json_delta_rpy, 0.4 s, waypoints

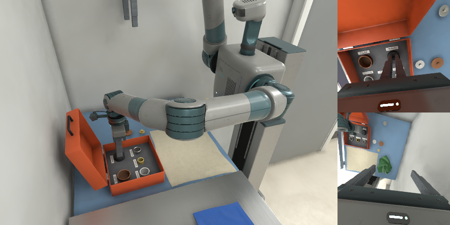R 503 -278 514, 0 0 -100, 9 -100 0, 128. L 651 66 54, 6 0 -100, 0 -100 0, 11. Base. Camera 673 789 749, -26 -78 -57, -95 31 2

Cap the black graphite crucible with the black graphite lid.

{"right": {"position": {"x": 0.1, "y": 0.0, "z": -0.1}}, "left": {"position": {"x": 0.0, "y": 0.5, "z": -4.0}, "grip": 0.04}, "base": {"forward": 0.1, "left": 0.0, "turn_left": 0.0}}
